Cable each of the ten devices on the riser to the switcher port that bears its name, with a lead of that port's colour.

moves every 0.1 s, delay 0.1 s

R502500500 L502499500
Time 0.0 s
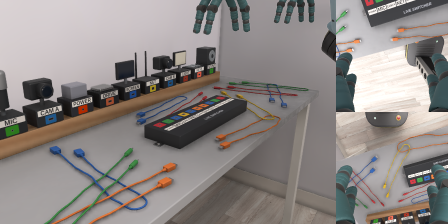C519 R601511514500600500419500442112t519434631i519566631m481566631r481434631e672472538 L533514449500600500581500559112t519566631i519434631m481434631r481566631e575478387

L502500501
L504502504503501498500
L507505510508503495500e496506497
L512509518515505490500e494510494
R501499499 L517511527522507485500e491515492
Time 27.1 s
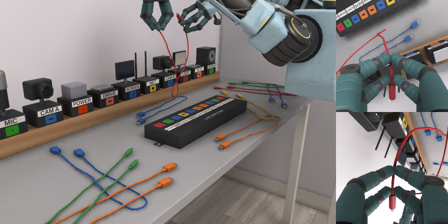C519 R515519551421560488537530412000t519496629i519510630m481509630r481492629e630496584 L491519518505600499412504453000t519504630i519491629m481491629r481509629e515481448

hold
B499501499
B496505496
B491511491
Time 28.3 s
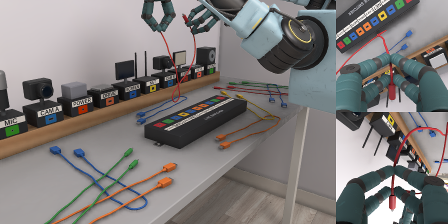C519 R521519531420560500523530407000t519496629i519510630m481509630r481492629e640495546 L492519502505600498406504467000t519504630i519491629m481491629r481509629e506481429

B458557458
B457559457
B457559456
B457560456
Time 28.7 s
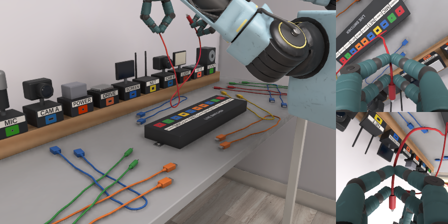C519 R524519515421560509513530406000t519496629i519510630m481509630r481492629e643496522 L492519490505600498403504478000t519504630i519491629m481491629r481509629e499481418

B457560456
B457558457
B459556458
B461553460
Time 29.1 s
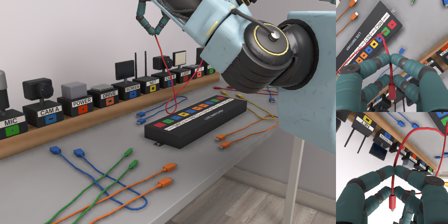C519 R524519498423560519501530405000t519496629i519510630m481509630r481492629e643496489 L489519477505600497401504490000t519504630i519491629m481491629r481509629e487481405

B463550463
B466545466
B469541470
B473535474
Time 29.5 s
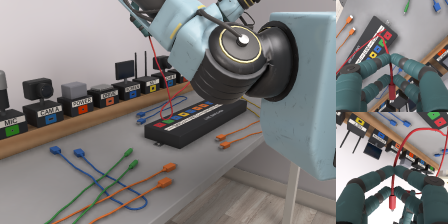C519 R523519482425560528490530405000t519496629i519510630m481509630r481492629e639496456 L486519465504600497400504502000t519504630i519491629m481491629r481509629e474481393

B477530478
B482523482
B487517487
B492510492
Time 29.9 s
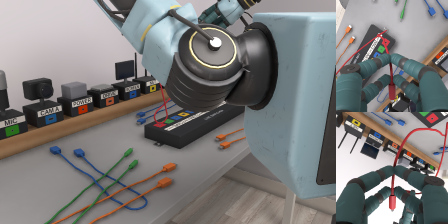C519 R522519475427560531485531406000t519496629i519510630m481509630r481492629e637496444 L484519460504600497400504507000t519504630i519491629m481491629r481509629e469481389

hold
hold
B500500500
hold
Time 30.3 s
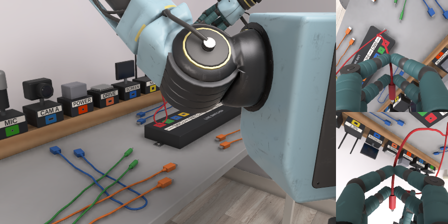C519 R522519474427560532484530406000t519496629i519510630m481509630r481492629e636496441 L484519459504600497400504508000t519504630i519491629m481491629r481509629e468481388

R495499503 L495499495
R484499514501500500500 L485499490
R473499528506497499500 L471499484500499500500
R463500537516491498500 L456500478499495500500
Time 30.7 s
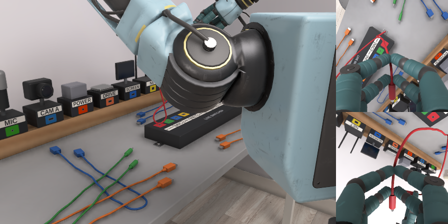C519 R518519478427560532485531406000t519496629i519510630m481509630r481492629e632497442 L480519457504600497400504507000t519504630i519491629m481491629r481509629e465482386

R458501542528485496500 L446500473499491500500e478508475
R454501544540479495500 L441499470499487500500e479509474
R453504542549477493500 L439500469498483500500e481509475
R453509537555476491500 L439502469498481500500e483511478
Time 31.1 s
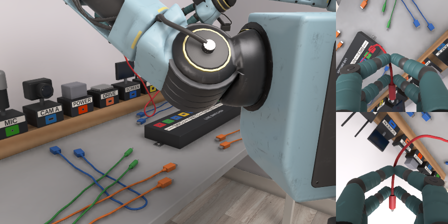C519 R506519490424554536501557418000t519496629i519510630m481509630r481492629e621500443 L465519450505600497400505498000t519504630i519491629m481491629r481509629e460484379

R456517526558478489500 L444511476497478500500
R462526509560480488500 L454525488497476500500
R470534492559483487500 L472537503496475500500
R480537478558484486500 L493544517496475501500e497517517
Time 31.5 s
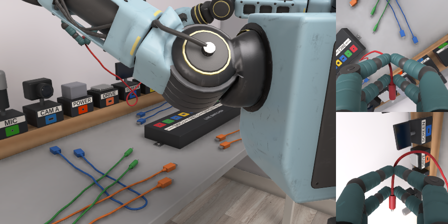C519 R492525498420538546525591467000t519496629i519510630m481509630r481492629e608507442 L448523444507600495403506475000t519504630i519491629m481491629r481509629e454488373

R487538467556486484500 L509548526497476501500e500517524
R493537462557488483500 L517551531497476501500e502520528
R498535458558491483500 L519554533497476500500
R503533454560494482500 L517557532497476500500
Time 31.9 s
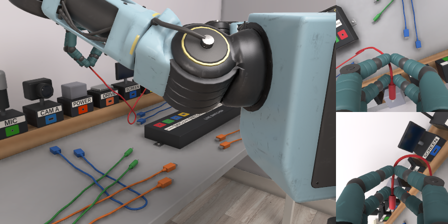C519 R487537489418523553542586528000t519496629i519510630m481509630r481492629e607514444 L449538452508599493413503450000t519504630i519491629m481491629r481509629e454493379

R509532451560496482500 L514560531498477500500
R517532447560499481500 L510562528498479501500
R522534447557501481500 L507562525499482501500
R522539453550503482500 L503558520499486500500
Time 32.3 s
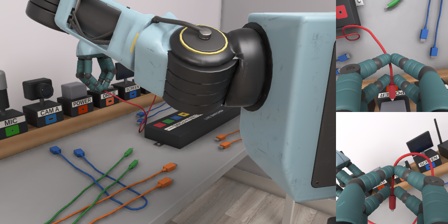C519 R491549473419502559556535575000t519496629i519510630m481509630r481492629e609525445 L453560462510599491430500429000t519504630i519491629m481491629r481509629e457502391

R518542463540503486500 L499550515500490500500
R512540477525503491500 L497540510500494500500
R507534487 L497529506
R504521495505501498500 L499517503
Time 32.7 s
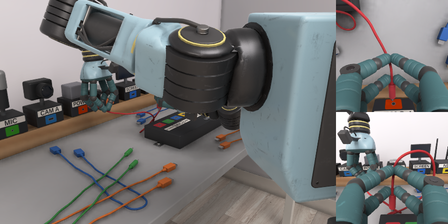C519 R495560464421491560560502580000t519496629i519510630m481509630r481492629e606528444 L452573466511599491436500423000t519504630i519491629m481491629r481509629e458508395

hold
hold
hold
hold
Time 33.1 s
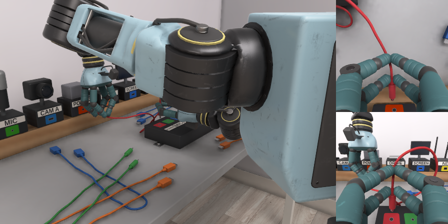C519 R496564463421491560560499580000t519496629i519510630m481509630r481492629e605531443 L452576467511599491437500423000t519504630i519491629m481491629r481509629e459510397

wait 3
L502498499
hold
hold
L502499499
hold
hold
R503502497 L498497500501500501500
R505505496500501500500 L494495502
R504508496 L492495503502499502500
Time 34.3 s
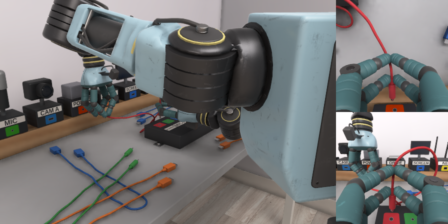C519 R496564463421491560560499580000t519496629i519510630m481509630r481492629e605532443 L451576467510599491436500423000t519504630i519491629m481491629r481509629e459510397

R502510497 L491497504
R499510500 L492501504
R497509502 L492504505
R497508502 L494504505
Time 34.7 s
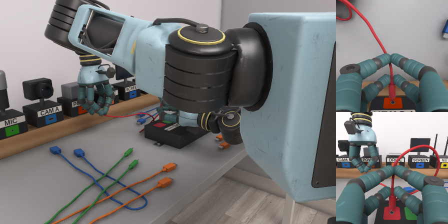C519 R496567462421491561561499579000t519496629i519510630m481509630r481492629e604534442 L448575469509599493437500422000t519504630i519491629m481491629r481509629e460511398

R499507501 L495502504
R501507499 L496500503
R502506499 L496498503
R501506499
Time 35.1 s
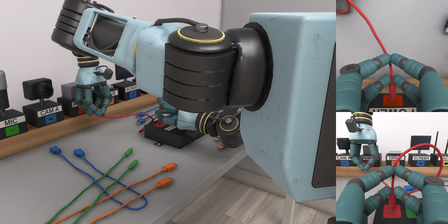C519 R496569463421491561561499579000t519496629i519510630m481509630r481492629e603535442 L447576470509599493437500422000t519504630i519491629m481491629r481509629e461512400

L497499502
hold
hold
hold
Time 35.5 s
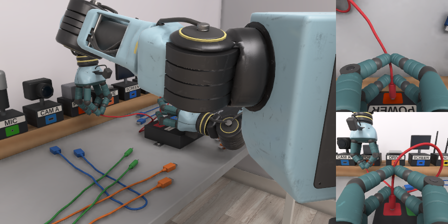C519 R496570462421490561561499579000t519497629i519510630m481509630r481492629e603536441 L446576470509599493437500422000t519504630i519491629m481491629r481509629e462513401

R501505500 L497500502
R501506500 L495500503
R500507500 L494500504
R500508501 L494501504
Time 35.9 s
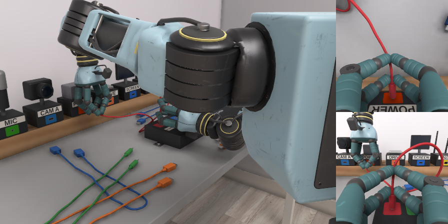C519 R496570462421490561561499579000t519497629i519510630m481509630r481492629e603536441 L446576471509599493437500422000t519504630i519491629m481491629r481509629e463513402

R500508500 L495500504
R502507499 L495498503
R501506499 L495498503
R501506500 L495499503
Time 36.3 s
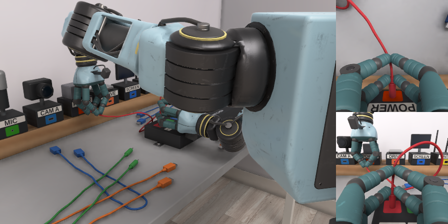C519 R496571462421490561561499579000t519497629i519510630m481509630r481492629e603537441 L445576471509599492437500422000t519504630i519491629m481491629r481509629e465514404

hold
hold
hold
R501502500t500488502i500507501m500505501r500495501 L499499501t500511501i500493502m500494501r500505501
R501499500t500480502i500511502m500512502r500487502 L501499499t500515501i500489502m500487502r500513502
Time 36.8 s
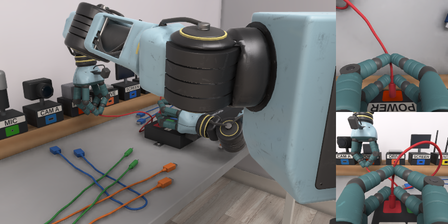C519 R496571462421490561561499579000t519496629i519510630m481509630r481491630e603537441 L445576471509599492437500422000t519505630i519491629m481491629r481509630e465515404

Rt500481502i500512502m500514502r500486502 L501499498i500490502m500485502r500514502
R501496499t500493500i500506501m500510501r500489501 L503498497m500490501r500511501
R505496495t500501500i500501500m500502500r500497500 L503493496m500498500r500502500
R509498492m500498500r500502500 L503488497m500502500r500498500
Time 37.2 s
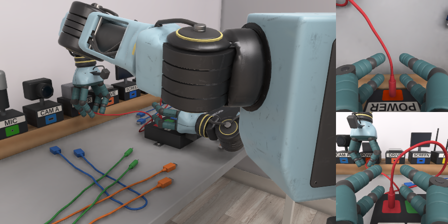C519 R495572463421491561561499579026t519478631i519520632m481521631r481479631e603536441 L444577472509599493437500422020t519519631i519482631m481479631r481522631e463513402

R513500490 L501484499
R517501487t500501500 L500479500
R521498484 L500469500
R523493482 L501461499r500499500
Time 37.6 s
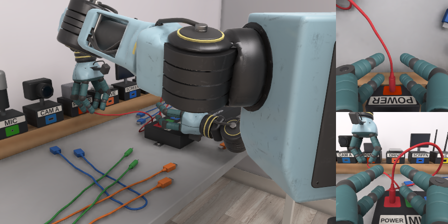C519 R499571460421491561561499579023t519481631i519520631m481520631r481480631e605536442 L445572471509599493437500422022t519519631i519481631m481480631r481520631e463512402

R518482486497500500500 L502460498
R512472492493500499500 L503463497500501500500
R506462498482500499500e517469508 L506463497500503501500
R505456501470501498500 L510460497501506501500e507480501
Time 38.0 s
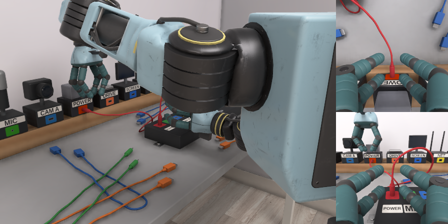C519 R505567456421493561561501579022t519481631i519520631m481519631r481481631e610533444 L445561471509599493437500422022t519519631i519481631m481481631r481519631e465508402

R507452503459503498500 L517457498502509501500e506477497
R511451505452506498500 L525456498502511501500
R514452507448509498500 L534460497502512501500
R517454509447513497500 L540465497502513502500
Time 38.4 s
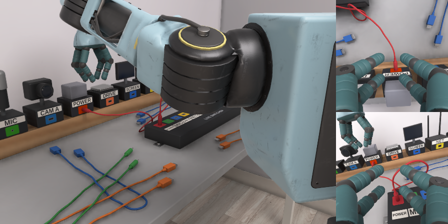C519 R506554458423518562564528572022t519481631i519519631m481519631r481481631e618521446 L448548471507600494431501428022t519519631i519481631m481481631r481519631e466501401

R521457511449516496500 L544470496502513502500
R524459512453518495500 L545474496502512501500
R526462513462516496500 L543478496502509501500
R525468512472512496500 L538482497
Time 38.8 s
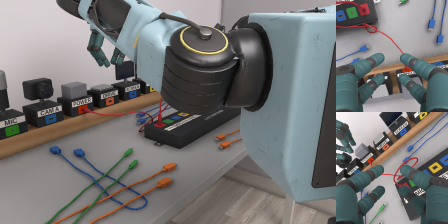C519 R512542462434552553574556537022t519481631i519519631m481519631r481481631e624507445 L461538471504600495422501438022t519519631i519481631m481481631r481519631e466495398

R519478509483508497500 L527488497501503500500
R512488505491504498500
hold
hold
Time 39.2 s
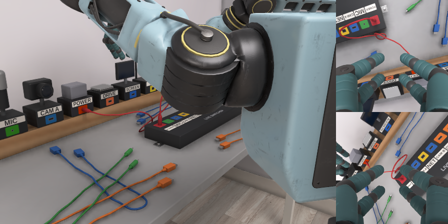C519 R519534465441567545579560513022t519481631i519519631m481519631r481481631e627502444 L471534470504600497419501442022t519519631i519481631m481481631r481519631e466492396

hold
hold
B501500501
R501500499 B505497507
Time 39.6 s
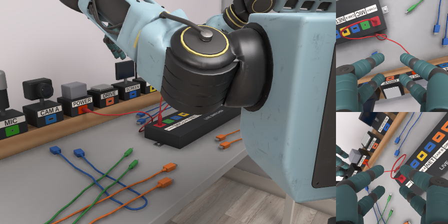C519 R519533465442568545579560513022t519481631i519519631m481519631r481481631e627502444 L471534470504600497419501442022t519519631i519481631m481481631r481519631e466492396

B513491519
B523484534
B533478548
B542474559
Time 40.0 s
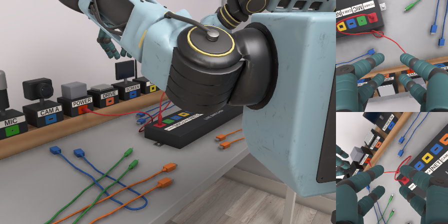C519 R514533468439568541578560518022t519481631i519519631m481519631r481481631e625502452 L465533470504600497423502437022t519519631i519481631m481481631r481519631e466492397

B548471567
B552469573
B554467577
B554467577
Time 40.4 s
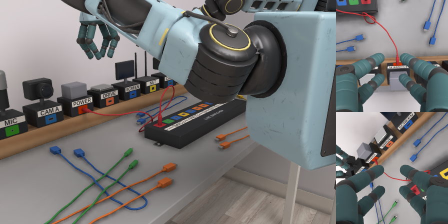C519 R498534478432568528573560533022t519481631i519519631m481519631r481481631e611502481 L451534470505600498437501423022t519519631i519481631m481481631r481519631e466492397

B552468574
L501499499 B548471569
B543474561
B535478550
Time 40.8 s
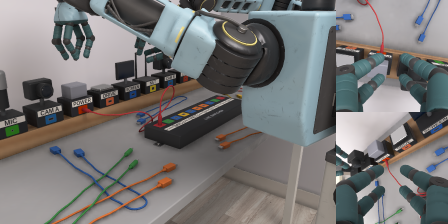C519 R479534484427568511563560549022t519481631i519519631m481519631r481481631e584502516 L434534465505600499456501410022t519519631i519481631m481481631r481519631e465492397

B526483537
L502498498500500500500 B516490523
B506496510
L502499497
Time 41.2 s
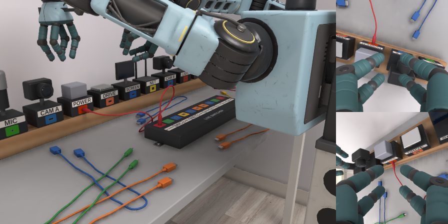C519 R472534485427568506559560554022t519481631i519519631m481519631r481481631e575502525 L428534463505600499463501407022t519519631i519481631m481481631r481519631e465492397

hold
hold
hold
hold
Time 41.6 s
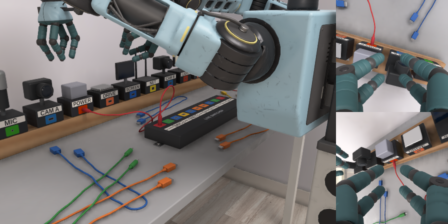C519 R472533484427568506559560554022t519481631i519519631m481519631r481481631e574502525 L429534462505600499463501407022t519519631i519481631m481481631r481519631e465492397

hold
hold
R505511504498502498500t500495500i500505500m500505500r500495500 L513499505t500498500i500501500m500502500r500498500
R507524510495505495500 L526500512500502500500t500491497i500513495m500514495r500486495
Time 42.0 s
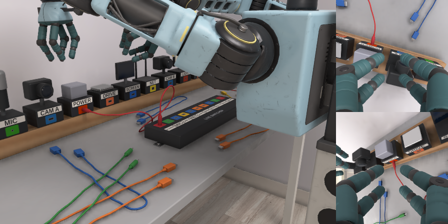C519 R472534484427568506559560554023t519481631i519520631m481519631r481481631e574502525 L429534462506600499463501407022t519519631i519481631m481481631r481519631e465492398

R510537516488512487500 L541504520500505501500t500496500i500504500m500504500r500496500
R512544519482520480500 L551510525501508502500t500490497i500516494m500516494r500484494
R512546520477528472500 L553522526501511502500t500502501i500497501m500497501r500502501e501499503
R511547520476534468500 L549535523501513502500i500495502m500495502r500505502e499504505
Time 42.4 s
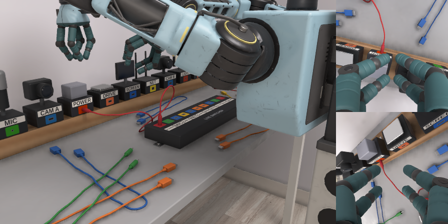C519 R475545489438578506574556537032t519476631i519524631m481524631r481476631e574506526 L440536468504600499458501409002t519510629i519492628m481492628r481508628e465492397

R511548519478539465500 L539549518501514502500t500505502m500493503e497509505
R510548519481542464500 L528559512501514502500i500496502e494515504
R510549517486541465500 L518560507501513502500e493518503
R509548516490537469500 L512555504501510501500e493518503
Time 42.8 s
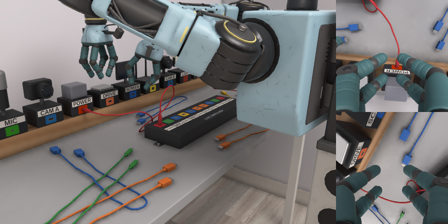C519 R479563496478597502596522484032t519476631i519524631m481524631r481476631e563512520 L452553474501600499444500417014t519515631i519485631m481486631r481515631e464495399

R509543512495527477500 L508544502501507501500e494516503
R507535509498517485500 L506533501e496512503
R506522506500509493500 L504520501
R504512503
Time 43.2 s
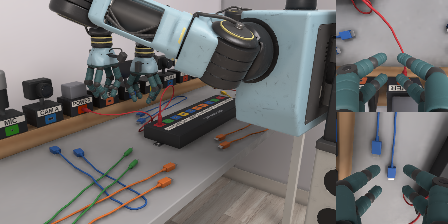C519 R481574499499600500592501461032t519476631i519524631m481524631r481476631e558516515 L454565475500600500439500420014t519515631i519485631m481486631r481515631e463498399

hold
hold
R501500500500500500500
hold
hold
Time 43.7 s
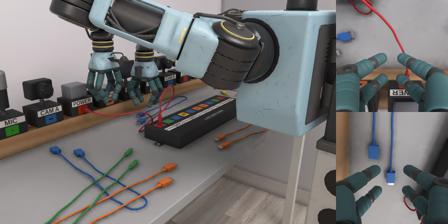C519 R481576499500600500591500459032t519476631i519524631m481524631r481476631e557518514 L454566475500600500439500421014t519515631i519485631m481486631r481515631e462499399

hold
R501511498500501500500t500501499i500498499m500498499r500502499
R501523496t500505499i500492498m500492498r500508498
R501533496t500501500i500499500m500499500r500501500
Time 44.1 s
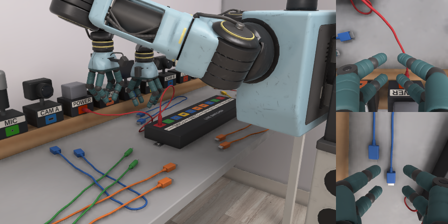C519 R481578499500600500591500459030t519477631i519523631m481523631r481477631e557518514 L454566475500600500439500421014t519515631i519485631m481486631r481515631e462499399

R501534497500501500500t500505499i500491498m500491498r500508498
R501529498t500499501i500502501m500502501r500498501
R501522499
hold
